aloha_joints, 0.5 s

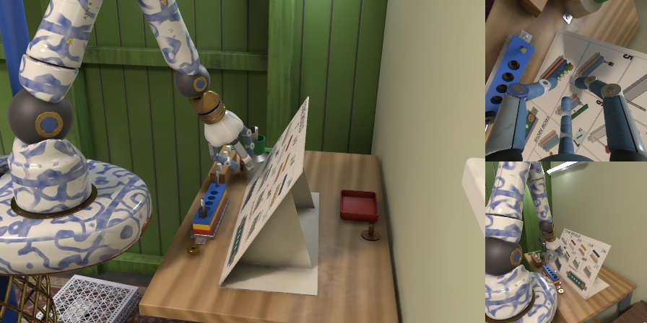R joints -43 20 0 137 -1 -8 38, 380 295 138, 37 34 -86, 92 2 40, 33, tips 0 -25 146, 21 12 147, -21 12 147. Torso joints 577. Base. Camera 572 -839 669, -15 89 -42, 99 17 0
[-0.748, 0.357, -0.004, 2.395, -0.012, -0.142, 0.668, 0.23, 0.000, -0.025, 0.146, 0.021, 0.012, 0.147, -0.021, 0.012, 0.147, 0.577, 0.000, 0.000, 0.000]

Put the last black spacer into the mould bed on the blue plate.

[-0.750, 0.359, -0.005, 2.394, -0.011, -0.142, 0.667, 0.23, 0.000, -0.025, 0.146, 0.021, 0.012, 0.147, -0.021, 0.013, 0.147, 0.577, -0.012, 0.030, 0.000]
